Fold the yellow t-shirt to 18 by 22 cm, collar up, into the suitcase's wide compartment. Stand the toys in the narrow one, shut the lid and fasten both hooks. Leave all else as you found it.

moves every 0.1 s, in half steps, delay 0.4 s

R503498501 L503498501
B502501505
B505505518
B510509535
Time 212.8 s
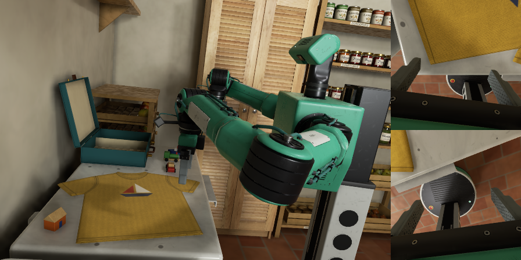C514 R530570547500600500510500599110e548528638 L504583444501600500510500599110e541539360

B514513550
B517516559
B519518564
R504498498 B518517563
B516515557
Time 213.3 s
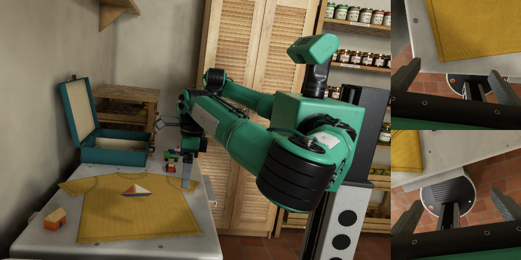C514 R522570535500600500500500600110e530529626 L506583430501600500500500600110e551539349

B512512545
B509508531
B504503514
hold
hold
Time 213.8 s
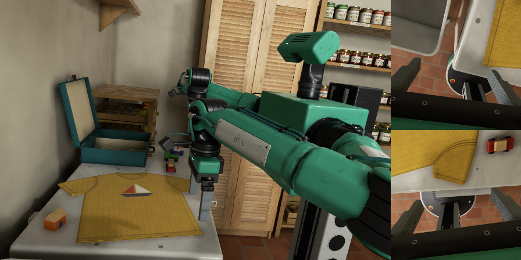C514 R507570502501600500478500598110e495528594 L515584396501600501478499598110e577539328

hold
hold
R491500495500496500500 L497500504500504500500
R480498496500492500494 L494498511500508500494
R465500492500486500500 L488498521500512500500
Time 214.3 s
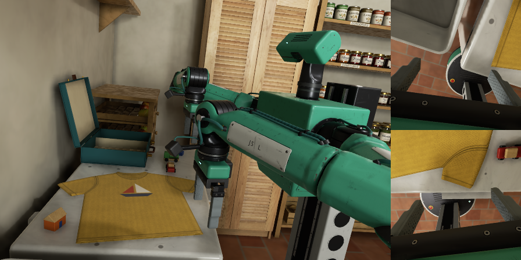C514 R506570500500600500476500597110e492528590 L516583394501600500476500597110e580539327

R449502486500480500488 L480498529500518500494
R433504480500474500500 L472500535500524500500
R424506478500470500482 L469500537500528500493
R416510477501466502500 L464502537499532503500
R416512477499464503490e486512469 L462502536499534503493
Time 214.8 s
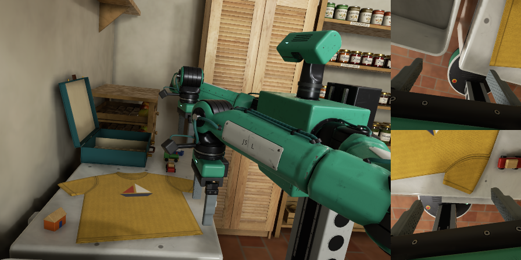C514 R500570497501600500467500595110e491530589 L514583397501600501483500599098e577539328

R416514477498464501500e486510471 L460502532500532500500
R418518476500464500493 L456504529500532500493
R419520478501464502500 L455506526501534502500
R421522477499462503493 L453508522501534502494
R424524480498464501500 L453508518500532500500
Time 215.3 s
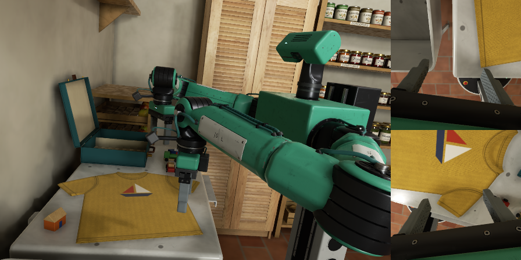C514 R477573490501600500440500580085e487534583 L503584406501600500512500599084e563539334

R425524482499464503493 L452508516500532500493e464500526
R425526482499462503500 L450508515499534503500
R428528483501464502494 L449508513499534503493
R432528483501464502500e490506454 L448512511500532500500
R432530483498464501495 L446514508500534500494
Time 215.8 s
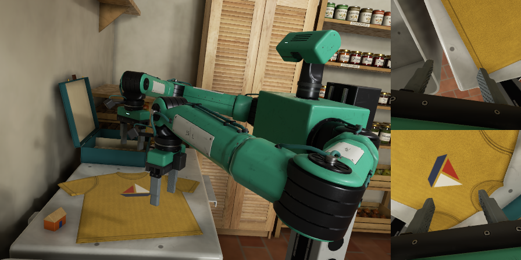C514 R454579484501600500416501554064e483538573 L490587412501600500543499590064e551541341

R435534484498464501500 L444520502501536502500
R439542487499464503495 L442528499501536502494e472508526
R440550486499464503500 L441540492500536500500
R441554488500466500496 L438546489499534503495
R446558488501466502500 L438552485499534503500
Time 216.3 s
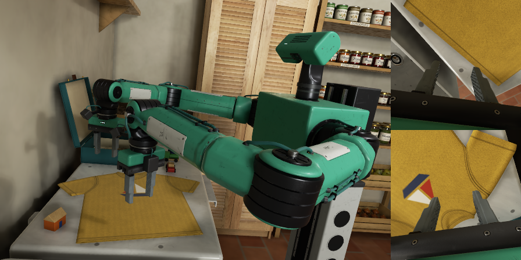C514 R434588479501600500402501522053e480541562 L474591415501600500570499571051e541542349

R451556490499468503497 L441552481501532502496
R459550493499474503500 L449546482500528500500
R469544495501478502500 L457538485498524501500
R480530496500484500500 L471526489499516503500
R488518499498490501500 L483516492501510502500
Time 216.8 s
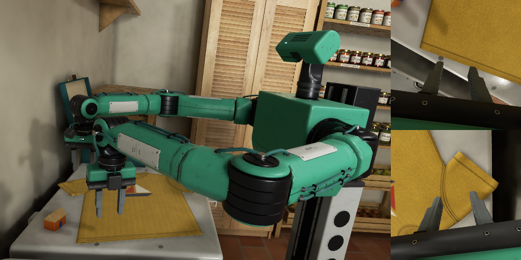C514 R416604475501600500401501485041e479549545 L455605411501600501591499541036e532548358

L492504497
hold
hold
L503498501
hold
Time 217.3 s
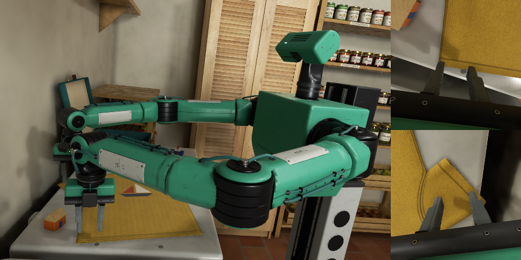C514 R410612474501600500404501472041e479553538 L448612408501600501596499528036e529552362

hold
hold
R504496500 L505496502
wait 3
R503504505 L500504500498500501500
R502510508 L500510500
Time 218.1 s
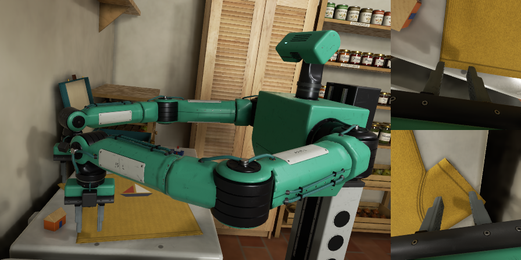C514 R411612474500600500404500472041e479553539 L448612408500600501596500528036e529552362

R502514508502498499500 L501514502
R503514505 L501512502
L502506499
R504500503 L502500499
hold
hold
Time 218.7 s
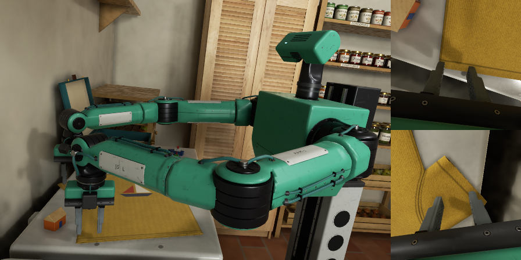C514 R410614475500600500404500472041e479554539 L448614408500600500596500528036e529553362

hold
R503500501 L501502502
R503504501 L503504501
R503506501 L503504501
R503504501 L503504501
R503502501 L501504502
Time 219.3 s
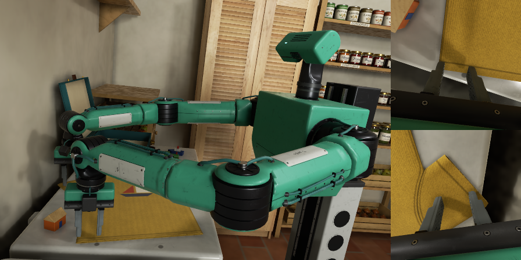C514 R410615476500600501404501472041e479554539 L448615408500600500596500528036e529553362

R503504501 L501504502
R503504501 L503504501
R503504501498500501497 L503504501
R503506501500500500496 L502504499
L501504502500500500497
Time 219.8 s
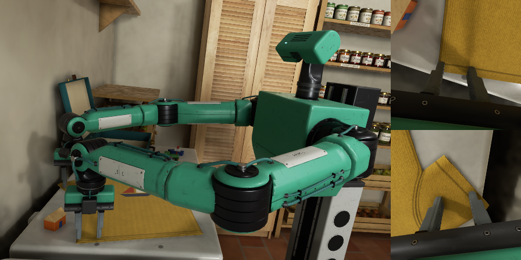C514 R410617475501600501404501472041e479555539 L448617408500600500596500528036e529554362

R503504501500500500503 L501502502500500500496
hold
hold
hold
hold
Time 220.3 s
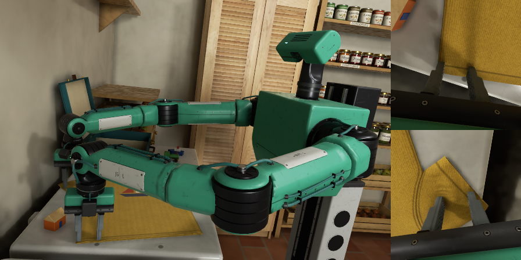C514 R410618475500600500404500472037e479556538 L448619408500600500596500528034e529555363

hold
L502502499500500500503
R504506503 L502504499
L501504502
L501506502500500500497
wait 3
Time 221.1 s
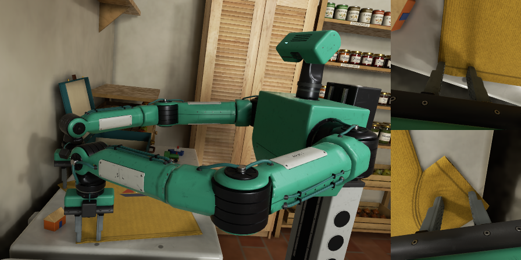C514 R410618475500600500404500472040e479556539 L448619408500600500596500528035e529556363

R504506503502500499493 L503506501500500500497
R505506502 L505504502
R508506503500500500494 L507506501500500500494
R509506505 L507506501
R509506505501500497494 L507504501500500500495
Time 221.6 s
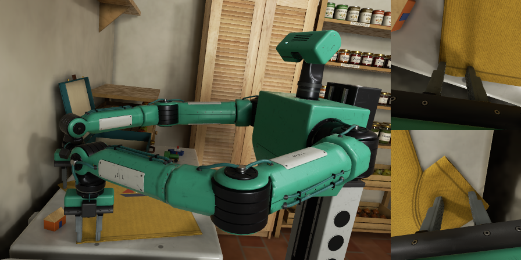C514 R410618475500600500404500472034e479556539 L448619408500600500596500528030e529556363

R508504503 L507506501
R508506503500500500494 L507506501500500500495
R510506502
R509506505502500499495 L507506501500500500496
R509506505 L508506503
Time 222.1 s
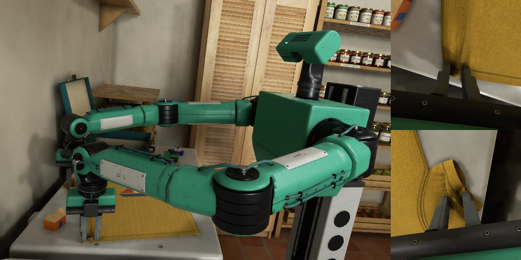C514 R412618476500600500404500472022e479556540 L449619408500600500596500528019e529556362

R508506503500500500497 L507506501500500500497
R508506503 L507506501
R508506503499500498495 L507506501500500500495
R509506505 L509506500
R508506503502500499500 L507506501
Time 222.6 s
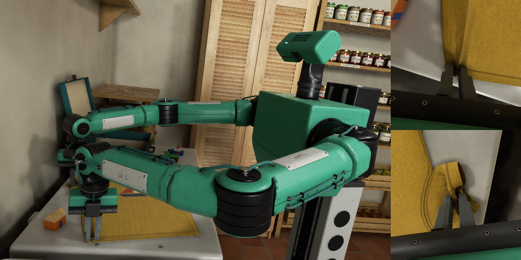C514 R413618476500600500404500471006e479556542 L450619409500600500596500527004e530556361

hold
R504506503 L504506500499500498500
hold
hold
hold
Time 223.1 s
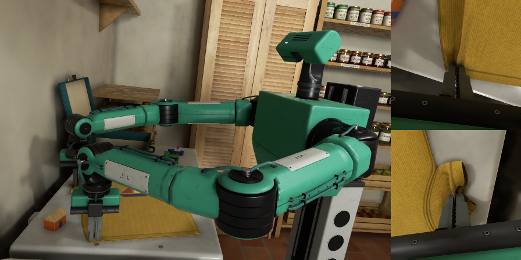C514 R414618476500600500404500471003e479556544 L451619409499600500596501527003e531556360

R504504503 L503504501
R506498504 L504502500
R511488504501502502500 L505498502499500503500
R513478505499502503500 L508494503
R519468507497500504500 L510488502499498503500
R523462507497500504500 L510484502500498504500
R525460506498500505500 L510484502498500505500
R528460507498500505500 L512482503498500505500
R530460508499500507500 L512482503497500508500
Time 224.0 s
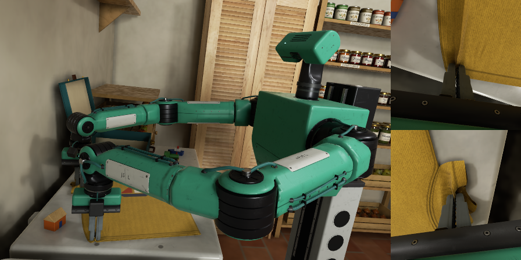C514 R416616477499600500404499472003e479556547 L451619409498600499596502527003e531556360

R531458510498502510500 L512480503496500511500
R533458509497502512500e504478538 L513480505497500512500
R536460510497500512500 L513482505497500512500e513490485
R536462512496498511500e509488538 L515484504497500512500e510490489
R538468511496500511500 L515484504497500512500e512492488
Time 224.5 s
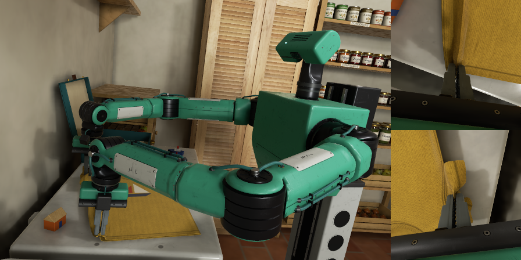C514 R423605479493600498404493472003e480552557 L454614410493600498596507528003e534554357

R541482512497500512500 L516494506497500512500
R538488511496500515500 L514492502495500513500
R543496511496500515500 L517496503493500514500
R545502512496500515500 L518498505494500516500
R548506513494500516500 L518500505495500518500
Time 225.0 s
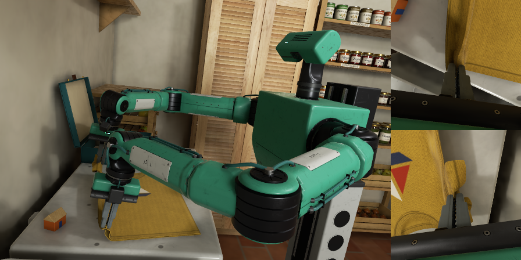C514 R432595482482598495406481473003e482547569 L457610411481598495594519528003e538551352

R548508513494500516500 L518500505495500518500
R544512513495500518500 L518502505495500518500
R538514511495500518500 L512502503497500517500
R533518509498500514500 L510502502498500514500
R528524509499500512500e508510516 L508504503497500512500
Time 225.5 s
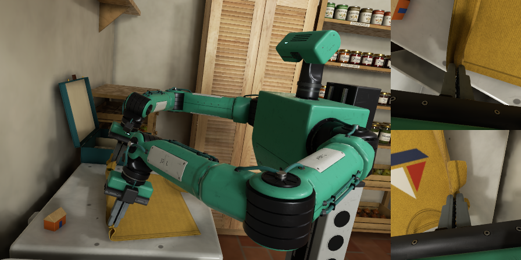C514 R444595485467594491410466474003e486548580 L461609412467594490590534526003e542551348

R526530508496500511500 L507508501496500511500
R523534507495500509500 L507510501496500511500
R520540504497500508500 L505512502498500510500
R515540504498500510500 L503514501497500508500
R511538504500500509500 L503512501497500508500
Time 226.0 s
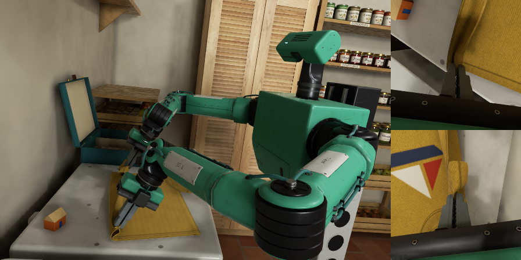C514 R454600488454588487416452476003e489551588 L464610413454588487584548525003e545553346

R508530503499500507500 L503510501499500507500e500500500
R507520501 L502506499e500500500
R504512500499500503500 L500500500499500503500
R503506501
L502500499
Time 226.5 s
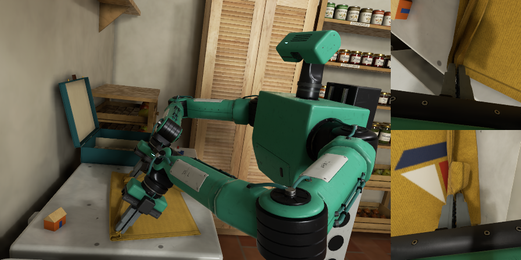C514 R458611489447583485420445477003e491557590 L465614413447583484580555523003e546556345

hold
hold
R500496500500500500510 L503496501500500500510
R500494500500500500521 L501494502500500500517
R500494500 L500494500
